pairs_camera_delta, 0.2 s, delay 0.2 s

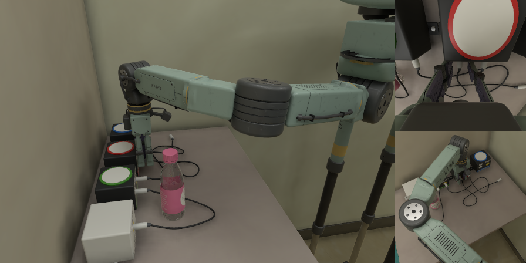R -155 76 796, 2 90 43, -18 -42 89, 33. Base. Camera 464, -1 -90 -43

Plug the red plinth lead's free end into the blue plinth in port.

position x=+5 y=-12 z=-1 rotation rx=+0.0 ry=+0.4 rz=+0.2 | base forward=+0 left=+0 turn_left=+0.0
